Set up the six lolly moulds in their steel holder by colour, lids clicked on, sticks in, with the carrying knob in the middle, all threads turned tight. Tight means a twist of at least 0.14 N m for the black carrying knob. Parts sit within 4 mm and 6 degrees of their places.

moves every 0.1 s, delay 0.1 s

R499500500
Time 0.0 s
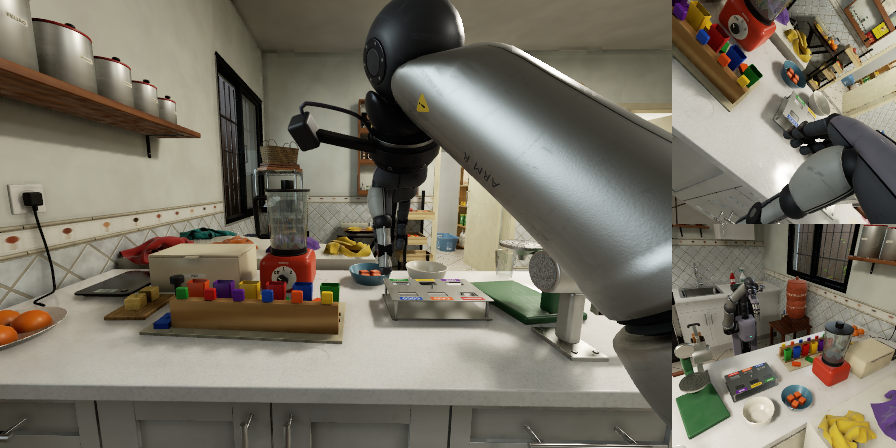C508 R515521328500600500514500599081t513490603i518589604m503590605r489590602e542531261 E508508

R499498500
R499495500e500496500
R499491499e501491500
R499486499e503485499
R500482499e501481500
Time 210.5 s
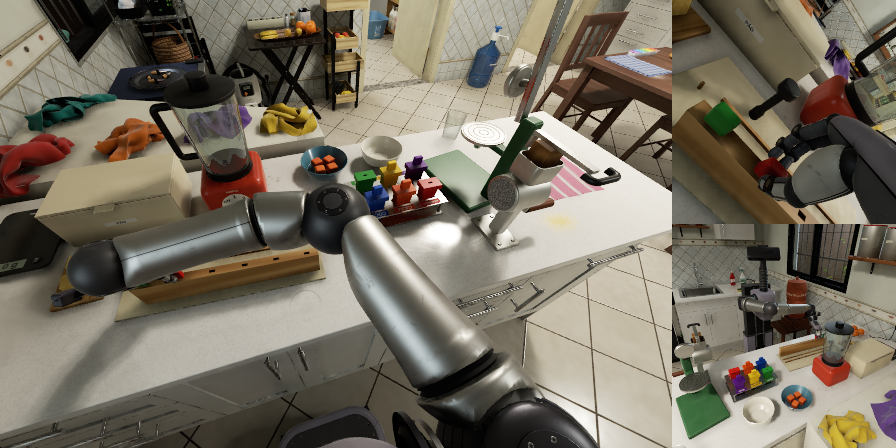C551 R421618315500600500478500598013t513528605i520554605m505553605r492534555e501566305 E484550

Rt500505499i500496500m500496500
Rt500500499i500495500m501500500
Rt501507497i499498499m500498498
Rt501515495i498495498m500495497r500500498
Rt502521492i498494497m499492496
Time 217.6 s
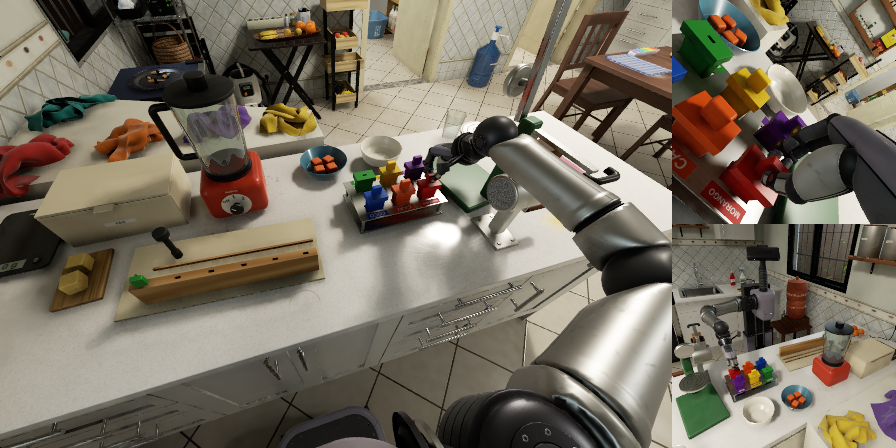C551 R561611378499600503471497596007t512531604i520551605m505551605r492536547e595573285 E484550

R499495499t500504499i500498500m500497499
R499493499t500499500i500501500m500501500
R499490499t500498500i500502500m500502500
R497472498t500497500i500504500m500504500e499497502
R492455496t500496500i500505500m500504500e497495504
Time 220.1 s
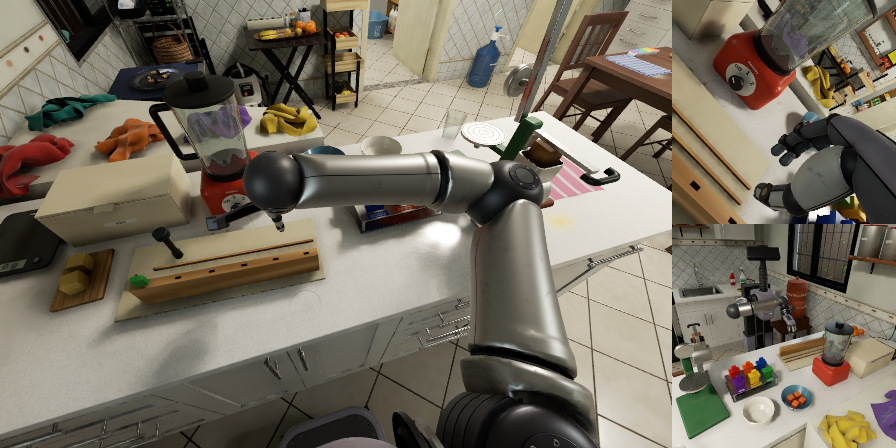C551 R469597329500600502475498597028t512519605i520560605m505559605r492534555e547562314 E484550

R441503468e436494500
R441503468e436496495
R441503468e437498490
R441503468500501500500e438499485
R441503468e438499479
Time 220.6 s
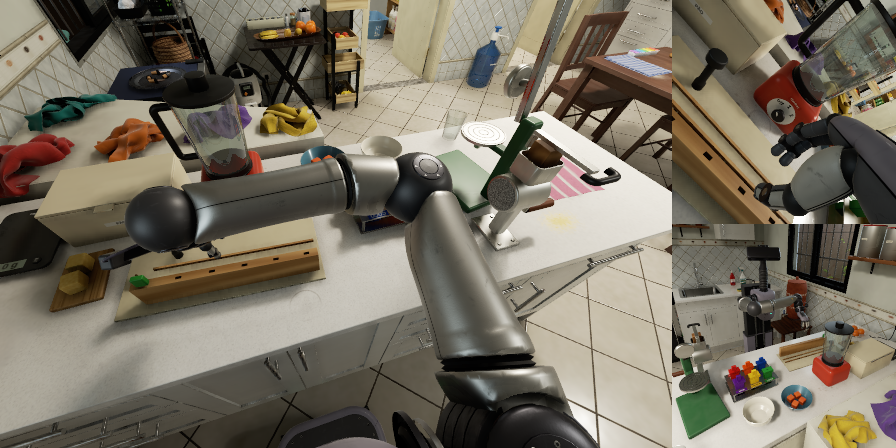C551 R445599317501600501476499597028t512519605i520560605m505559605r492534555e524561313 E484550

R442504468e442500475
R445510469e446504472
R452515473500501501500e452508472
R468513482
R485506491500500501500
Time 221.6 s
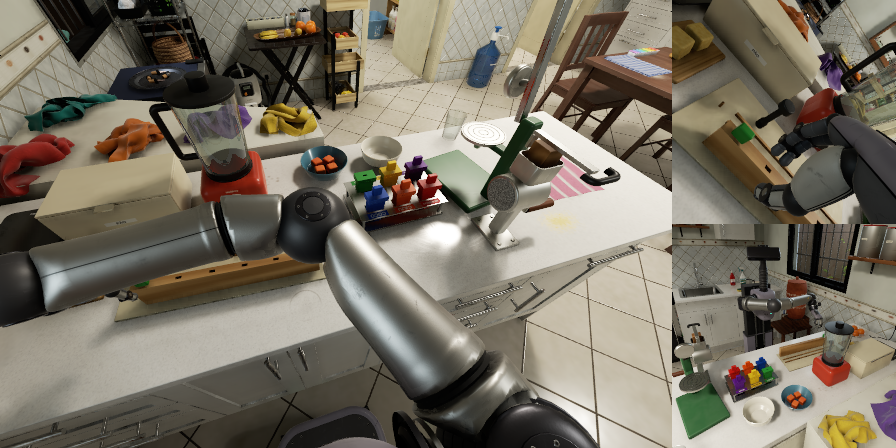C551 R416604301500600501478500597028t512519605i520560605m505559605r492534555e494562299 E484550

R501500499
hold
R501500500
hold
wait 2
B504503500
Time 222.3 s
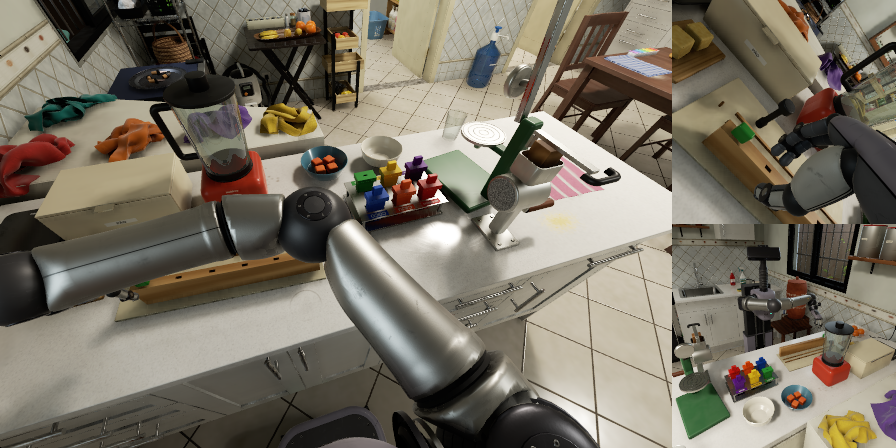C551 R416604302500600501478500597028t512519605i520560605m505559605r492534555e495563299 E484550

B514509500
B525516501
B531520501
B527518501
B515510501
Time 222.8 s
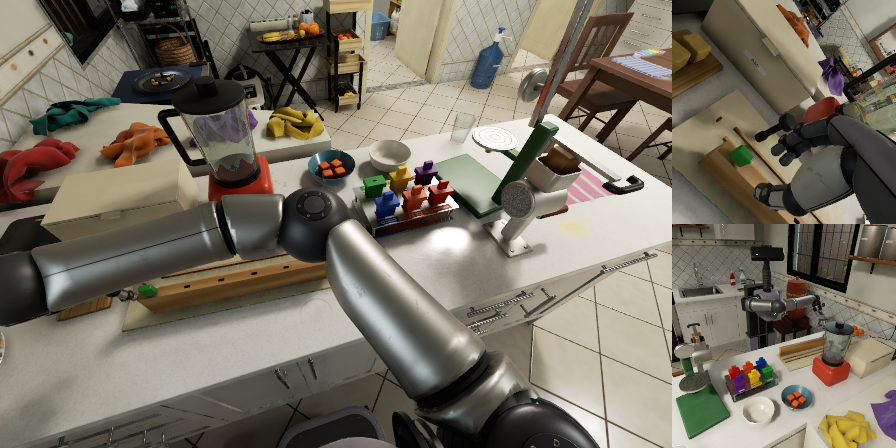C551 R416604302500600501478499597028t512519605i520560605m505559605r492534555e494563300 E484550

hold
hold
hold
hold
hold
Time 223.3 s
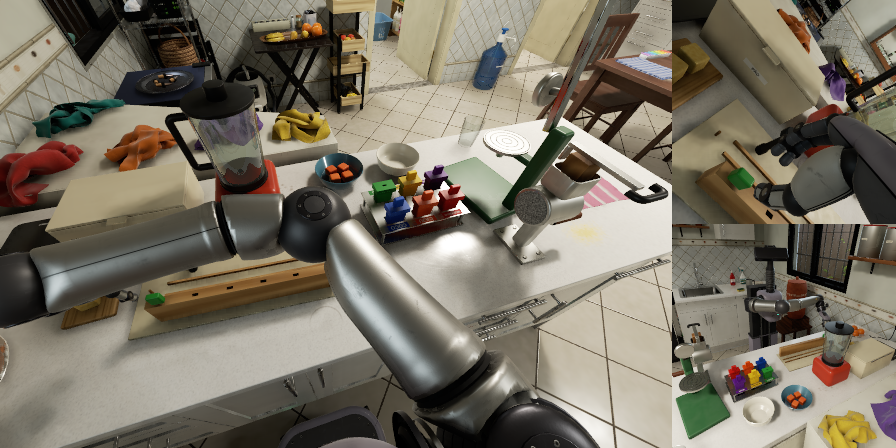C551 R416604302500600501478499597028t512519605i520560605m505559605r492534555e494563300 E484550

hold
hold
hold
hold
hold
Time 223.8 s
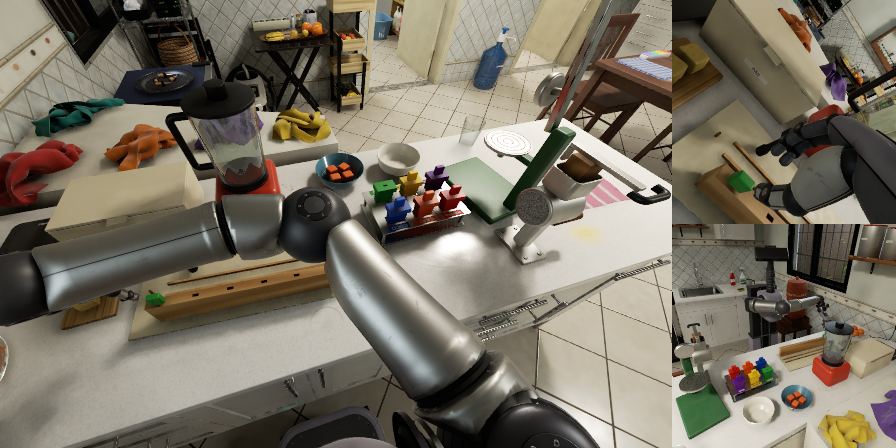C551 R416604302500600501478499597028t512519605i520560605m505559605r492534555e495563300 E484550

R501510499
R502520499
R502527499
R501528499
R501525499499500500500e500513502
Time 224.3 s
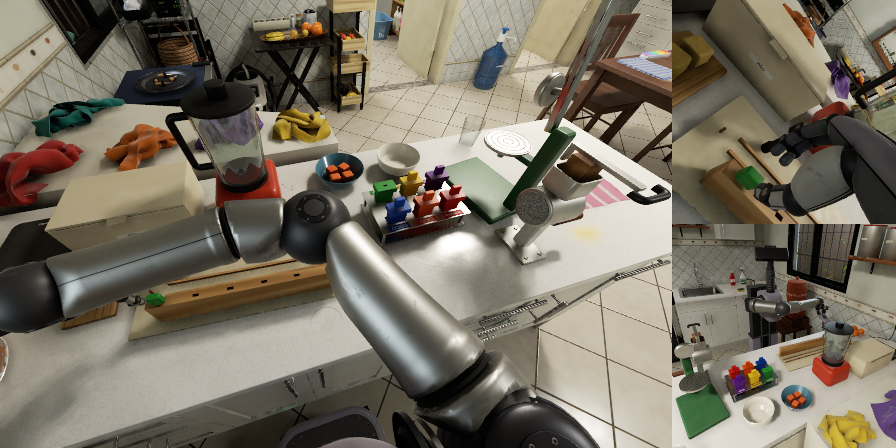C551 R416610301500600501478499597028t512519605i520560605m505559605r492534555e495565300 E484550

R500520499e501513502
R500512500
hold
hold
hold
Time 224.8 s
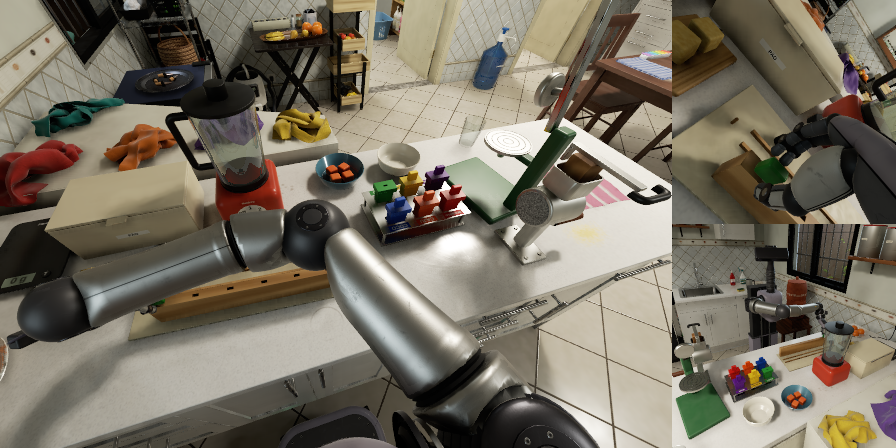C551 R417618301500600500478500597028t512519605i520560605m505559605r492534555e495569301 E484550

Rt500505500i500496500m500496500
Rt500506500i500495500m500495500
hold
Rt500505500i500495500m500495500
Rt500505500i500495500m500495500
Rt500505500i500495500m500495500
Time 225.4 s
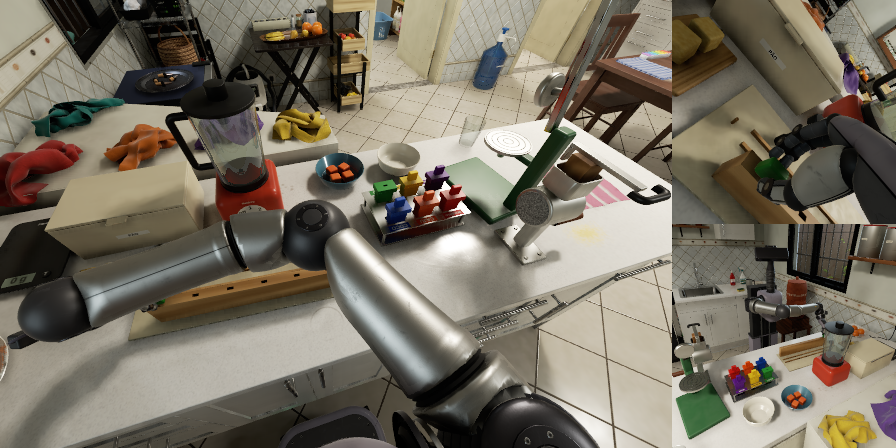C551 R417618301500600500478500597017t512525605i520555605m505554605r492534555e495569301 E484550

Rt500505500i500495500m500495500
Rt500506500i500495500m500495500
Rt500503499i500499500m500499500
Rt501510497i499497499m500497498r500500499
Rt502517493i499494497m499494496r500500497
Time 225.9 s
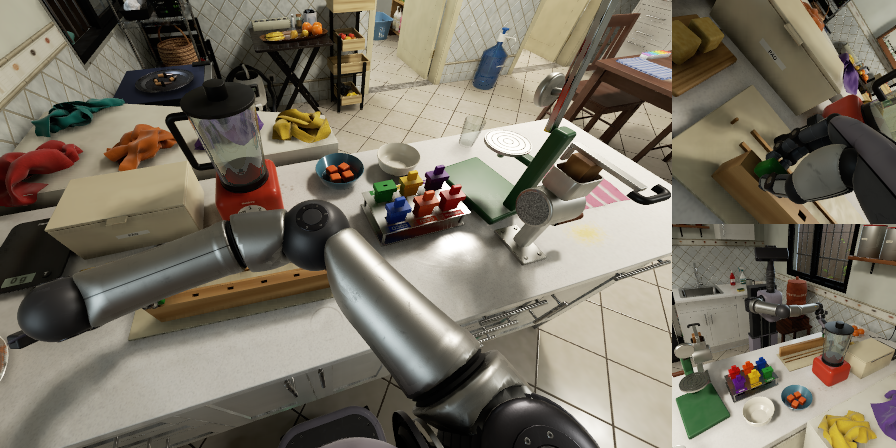C551 R416618302500600500478500597009t512528606i520550606m505549606r492534555e495569301 E484550

Rt502520492i498491496m499491495
R501496499
R501476499i498490497m500490496r500500498
R500454499r500500498e502479498
R501438500r500500498
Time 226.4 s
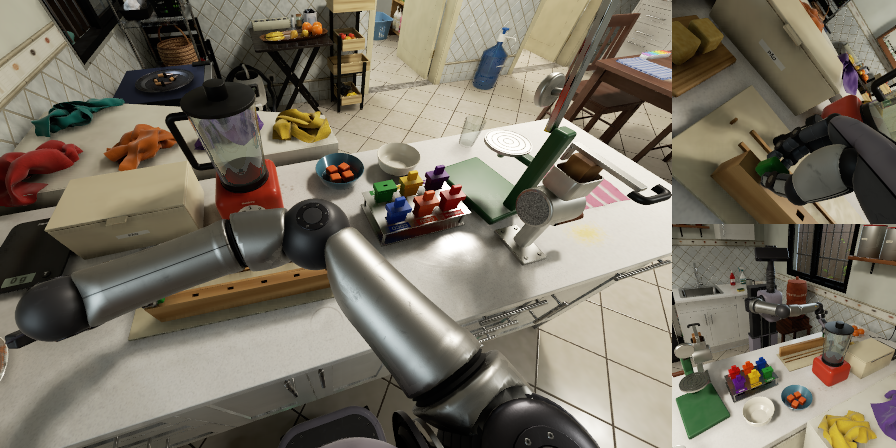C551 R417614301500600500478500597007t512530604i519550605m505550605r492534552e495565300 E484550

R502434500e503460492
R505433502i499490496r500500498e507454490
R510434505e511454490
R517437510e519457493
R525442515r500501498e526462497
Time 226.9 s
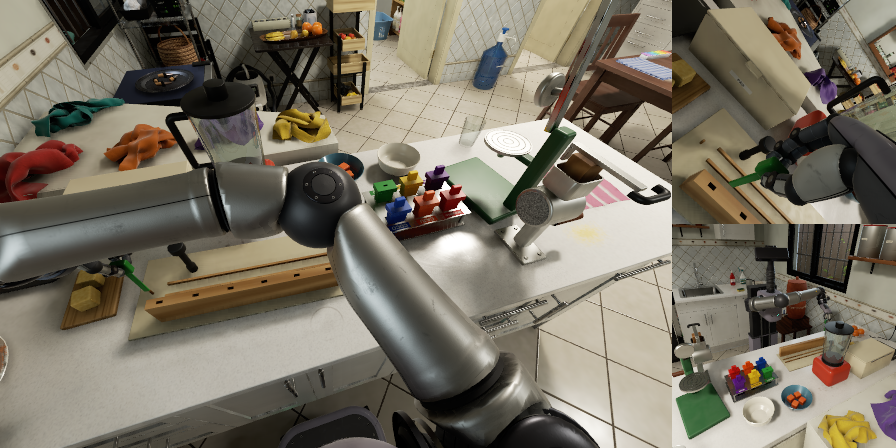C551 R418587303500600500478500597007t512530604i520549605m506550605r492534549e498550298 E484550

R535451521e535471506
R543462526e542482513
R549477531500499500500e549492519
R553489535r500501500e553500521
R555499535e555506521
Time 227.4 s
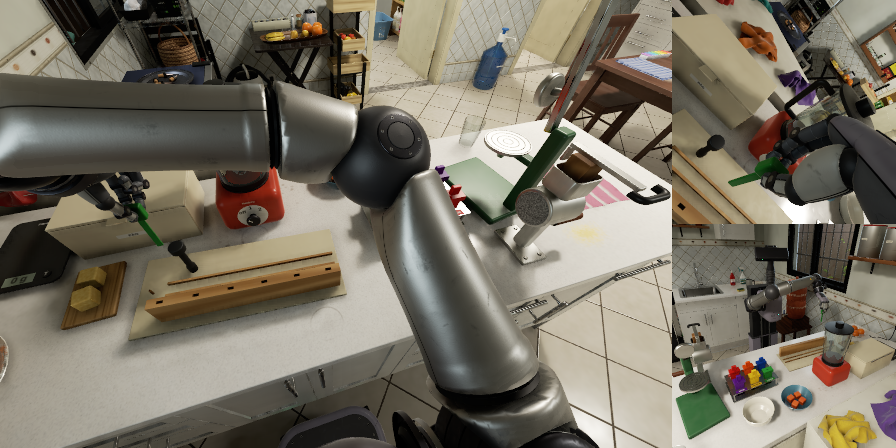C551 R434567312500600500477500597007t512530604i520549605m506550605r492535547e513539301 E484550

R555505535e556511518
R555508535500499500500e556513514
R555509535e555515510
R555508535e554516506
R554508534e551517502
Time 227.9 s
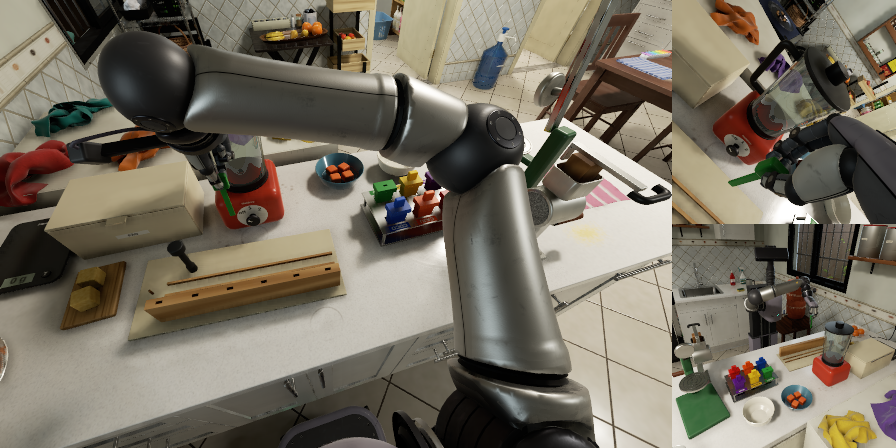C551 R459569329499600500476500597007t512530604i520549605m506550605r492536547e539543308 E484550

R554508534500499499500e549517498
R554508534e547517495
R554508535e545518492
R554508535e541517490
R554509534t503519493m498490495e537517489
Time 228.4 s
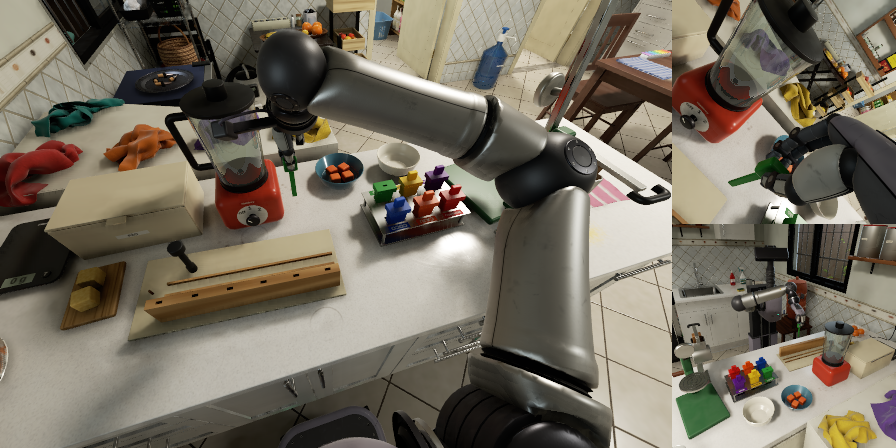C551 R484573345500600500475500597007t512530604i520549605m506550605r492536547e561551307 E484550

R554508534e535515487
R554508534501499499500e531515487
R554508535e527515487
R554508535e523514488
R554508535500500500500e519512489
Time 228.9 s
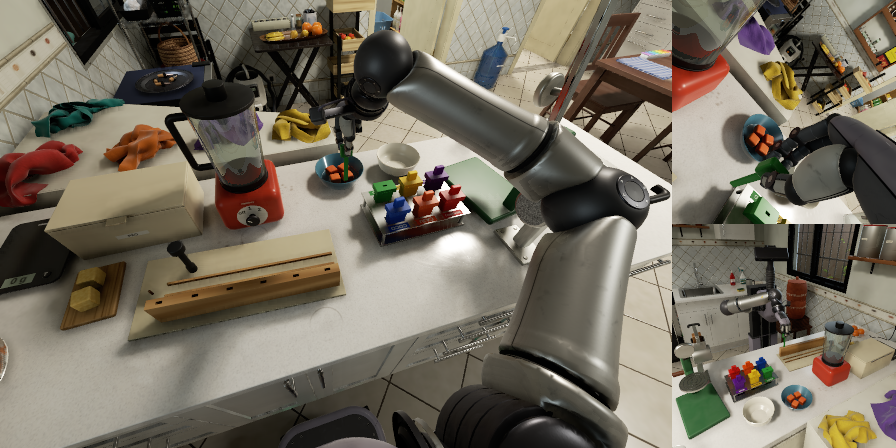C551 R509577361500600500474500597007t512530605i520549605m504549605r492536547e576558302 E484550

R554508534500499500500e515510491
R550508532e511508493
R534505522e506505496
R516502510
hold
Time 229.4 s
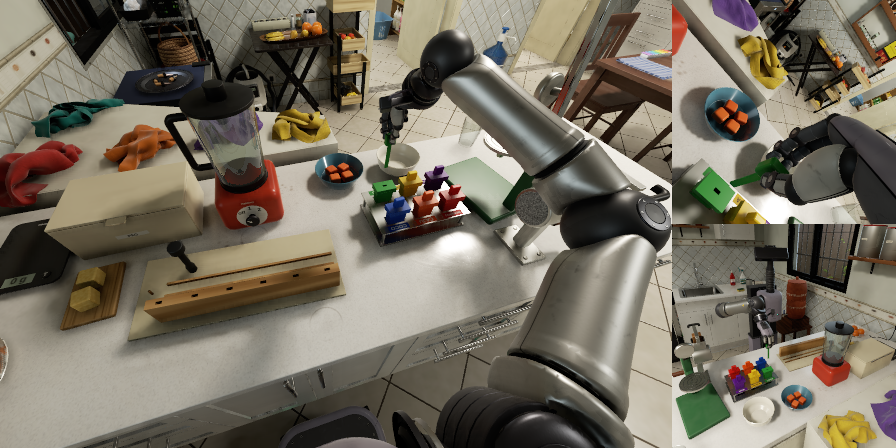C551 R531581376500600500473500596007t512530605i520549605m504549605r492536547e582562298 E484550

hold
hold
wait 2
R499498499
R498498499
hold
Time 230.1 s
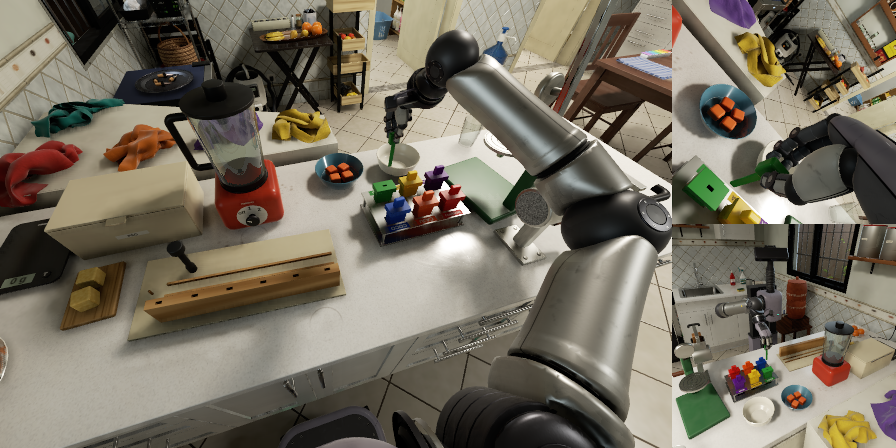C551 R533581376500600500473500596007t512530605i520549605m504549605r492536547e582562298 E484550

hold
hold
R498510499
R497522499
R497531499
R497532499
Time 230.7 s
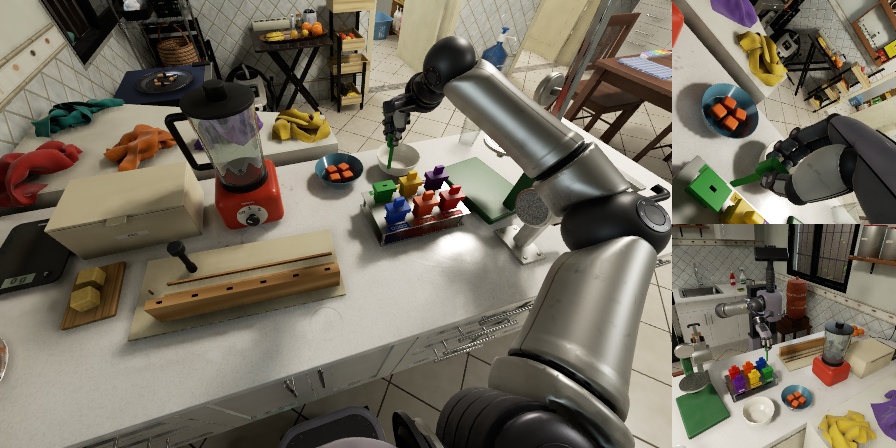C551 R532584377500600500473500596007t512530605i520549605m504549605r492536547e583563298 E484550

R498526499
R498520499
R499513499
R499509499
R499505499
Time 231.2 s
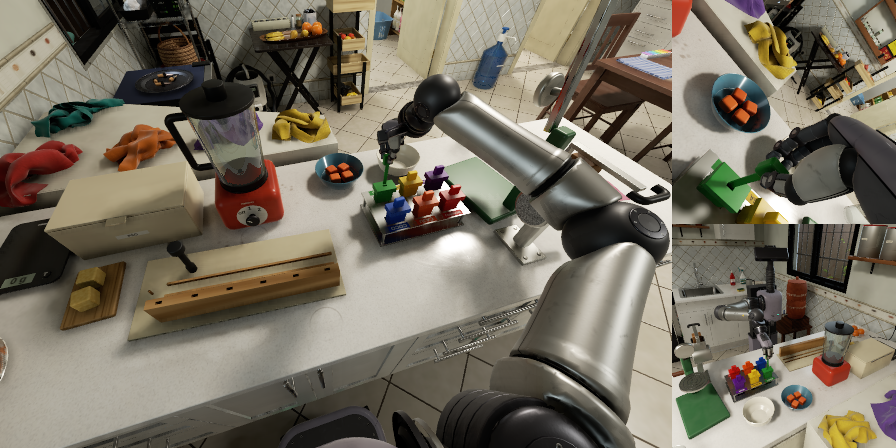C551 R531596377500600500473500596007t512530605i520549605m504549605r492536547e584567297 E484550

hold
hold
hold
R501510498501499502500
R503521497502499503500
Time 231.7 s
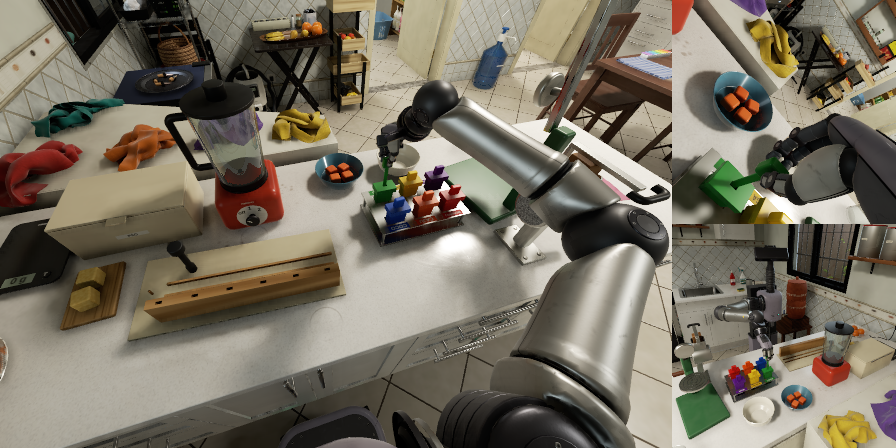C551 R531597377500600500473500596007t512530605i520549605m504549605r492536547e585567297 E484550

R503531498501499503500e509515493
R501532498
R499527499
R498519499
R499510499
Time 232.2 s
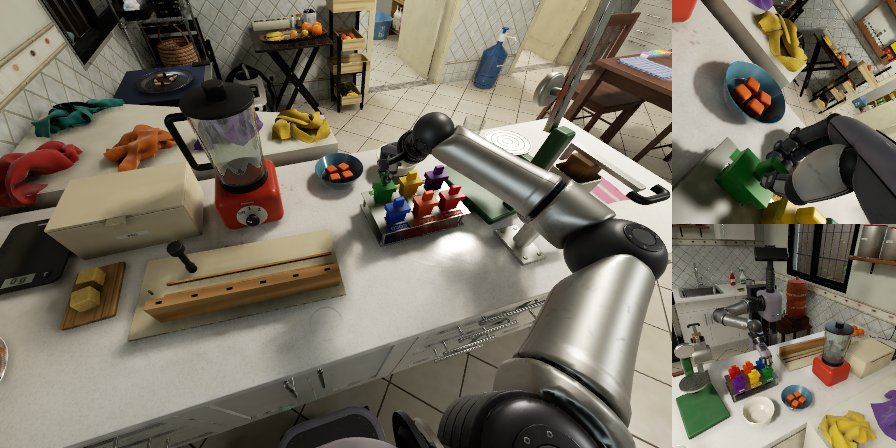C551 R532610376497600501472498596007t512530605i520549605m504549605r492536547e587572295 E484550

hold
hold
hold
R499498499t501514495i498492497m500493497
R499496499t500505499i499497499m500498499
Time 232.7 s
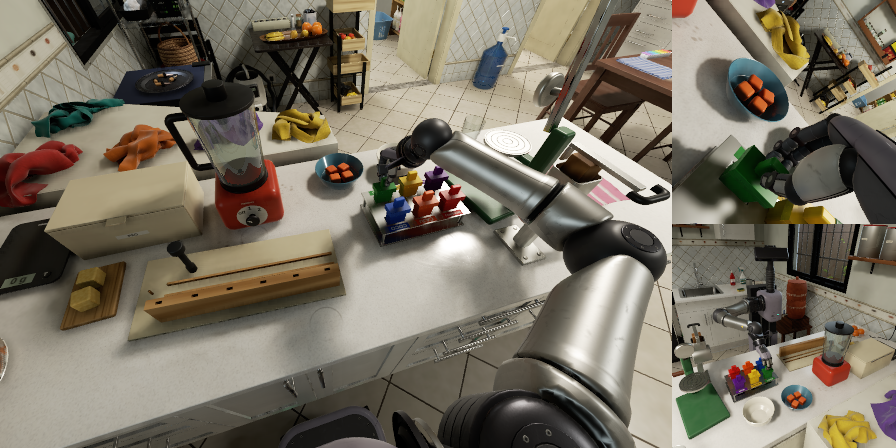C551 R532612376497600501472498596007t512530605i520549605m504549605r492536547e587572295 E484550

R499494499t500499500i500501500m500501500
R499489499t500498500i501502500m500502500
R498472497t500497500i500504500m500503500
R496453494t500496500i500504500m500504500
R492444482500498500500t501488500i500511500m500512500r500499504
